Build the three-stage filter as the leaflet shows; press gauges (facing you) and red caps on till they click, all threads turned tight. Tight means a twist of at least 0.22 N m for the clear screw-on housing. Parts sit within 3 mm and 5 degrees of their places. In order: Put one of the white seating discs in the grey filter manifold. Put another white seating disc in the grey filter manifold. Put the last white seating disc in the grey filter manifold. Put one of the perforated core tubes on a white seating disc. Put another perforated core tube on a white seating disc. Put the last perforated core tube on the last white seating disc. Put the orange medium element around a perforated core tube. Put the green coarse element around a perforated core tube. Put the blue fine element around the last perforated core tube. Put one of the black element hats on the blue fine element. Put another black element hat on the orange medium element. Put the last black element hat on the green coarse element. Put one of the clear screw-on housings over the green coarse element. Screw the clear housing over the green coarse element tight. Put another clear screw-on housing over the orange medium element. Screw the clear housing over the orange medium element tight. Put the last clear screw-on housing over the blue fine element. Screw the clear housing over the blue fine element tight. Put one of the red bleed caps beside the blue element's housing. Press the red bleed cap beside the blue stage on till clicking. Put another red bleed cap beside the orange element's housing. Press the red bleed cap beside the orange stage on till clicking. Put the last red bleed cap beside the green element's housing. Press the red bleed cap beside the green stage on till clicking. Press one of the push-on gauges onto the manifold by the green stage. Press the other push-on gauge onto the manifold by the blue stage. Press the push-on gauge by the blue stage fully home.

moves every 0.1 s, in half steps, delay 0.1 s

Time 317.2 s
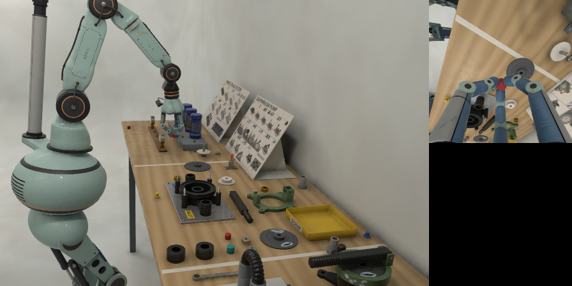C518 R467625670509600501595491529013t500488646i513507646m486508646e402504647

R504506610502500497500
R504508610
R504508610
R503508611504502498500
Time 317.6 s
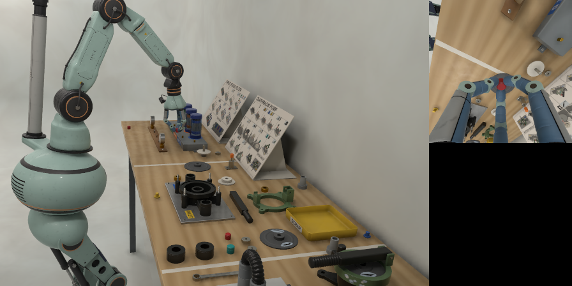C518 R467626690510599502595490528013t500488646i513507646m487508646e406506654

R503508608
R503508608502500497500
R504512607
R503516608502500497500
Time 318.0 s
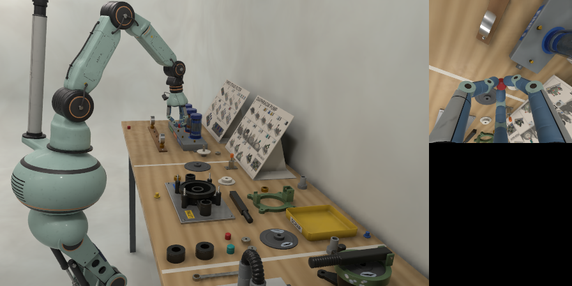C518 R468627717512599503595488528013t500488646i513507646m487508646e411514668

R502522606
R503530598
R502544586502500497500
R502554566
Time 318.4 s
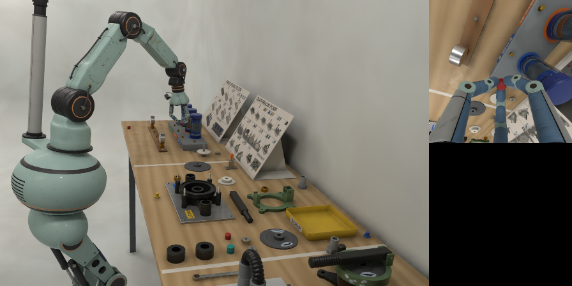C518 R468633739513599503595487527013t500488646i513507646m487509646e416525682

R502552538
R501542516
R500530503
R498520499
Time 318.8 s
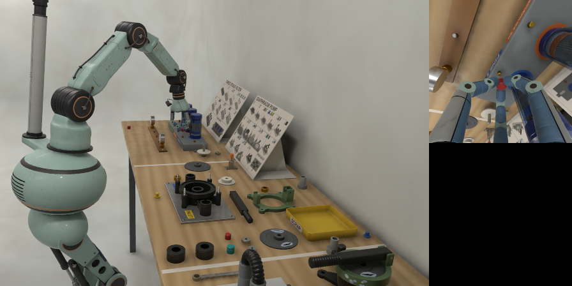C518 R469643746514599503595486527013t500488646i513507646m487509646e418531687

R500512497
R500506500
hold
hold
